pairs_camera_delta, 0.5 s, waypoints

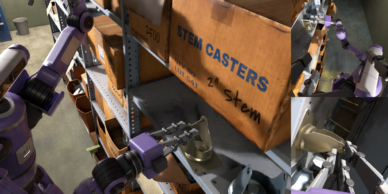R 117 107 738, 83 -35 43, -14 -88 -45, 16. L -292 -286 817, 31 93 -21, -73 9 -68, 128. Camera 643, 0 -80 -60

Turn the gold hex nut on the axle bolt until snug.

R: position x=-3 y=+8 z=+11 rotation rx=+52.4 ry=-19.8 rz=+31.4 grip=-4 | L: position x=+0 y=+0 z=+0
